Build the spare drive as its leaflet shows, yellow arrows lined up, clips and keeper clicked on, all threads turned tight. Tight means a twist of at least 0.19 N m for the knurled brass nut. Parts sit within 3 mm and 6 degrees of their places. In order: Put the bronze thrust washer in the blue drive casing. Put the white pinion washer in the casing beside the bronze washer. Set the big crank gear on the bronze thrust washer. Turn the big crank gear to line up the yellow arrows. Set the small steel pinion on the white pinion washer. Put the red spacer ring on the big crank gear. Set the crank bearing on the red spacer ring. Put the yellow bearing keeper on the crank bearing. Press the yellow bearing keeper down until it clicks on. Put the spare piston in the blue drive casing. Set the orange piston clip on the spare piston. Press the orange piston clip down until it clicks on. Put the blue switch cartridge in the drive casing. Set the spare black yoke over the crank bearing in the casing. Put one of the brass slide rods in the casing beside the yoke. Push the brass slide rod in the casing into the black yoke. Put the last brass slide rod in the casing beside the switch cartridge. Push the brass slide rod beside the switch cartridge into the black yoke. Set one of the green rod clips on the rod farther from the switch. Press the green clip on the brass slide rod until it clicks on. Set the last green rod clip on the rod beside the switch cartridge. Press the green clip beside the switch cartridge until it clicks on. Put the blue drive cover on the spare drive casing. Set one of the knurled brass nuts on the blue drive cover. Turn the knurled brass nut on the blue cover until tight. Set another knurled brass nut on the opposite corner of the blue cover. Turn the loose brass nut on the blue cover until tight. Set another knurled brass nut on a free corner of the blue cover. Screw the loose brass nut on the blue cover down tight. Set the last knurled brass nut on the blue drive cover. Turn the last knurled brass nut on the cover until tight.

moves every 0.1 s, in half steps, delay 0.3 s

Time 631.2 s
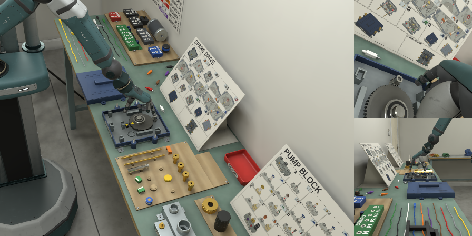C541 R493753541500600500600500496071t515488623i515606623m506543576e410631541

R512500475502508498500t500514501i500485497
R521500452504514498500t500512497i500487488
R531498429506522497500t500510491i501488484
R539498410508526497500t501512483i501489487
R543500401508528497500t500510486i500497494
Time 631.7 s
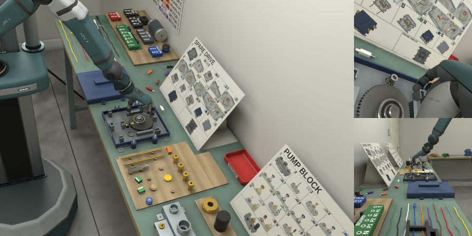C541 R495753536501600501600499490046t515503624i515585620m506544574e411632538

R544500399508528497500t500506492i500498499
R544500397508528495500t500504497
R544498395508526495500t500501500
R544500395506526495500t500506498i501493498m500500498
R544502395505524493500t500502499i500499500m500500499
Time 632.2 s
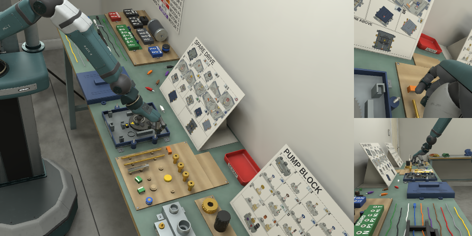C541 R506753515504600508595499468028t516516608i516575607m506544574e414637530

R542506397505524493500m500500501
R542512399507524493500i499503501m500500501
R541520404507522493500
R534536416506518495500i500501500
R526548435504514496500
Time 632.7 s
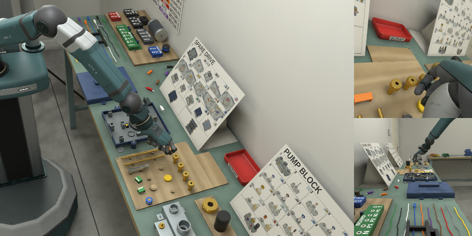C541 R519754486511599513584498446024t516520606i516574607m506544574e420651517

R514546462502508496500
R504536483
R500518496
R500506498
hold
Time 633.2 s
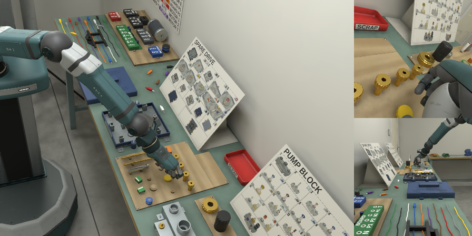C541 R525763473515598515578498437024t516519606i516574607m506544574e424665510

hold
R498508500
R496516500
R498524500
R500526500
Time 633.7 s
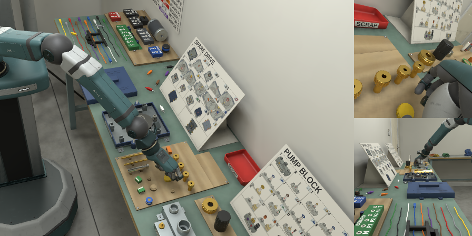C541 R525765472515598515578497437024t516519606i516574607m506544574e425667510

R500524500
R500520500
R500510498
hold
Rt501505500i501495500
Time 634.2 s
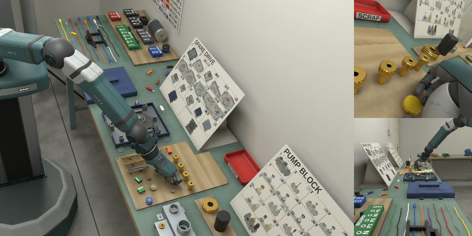C541 R525771472515598515578497437024t516519606i516574607m506544574e426670509

Rt501510500
Ri500495500
Ri500495500
Rt500496500i499500500
Rt499496500i500498499m500500499
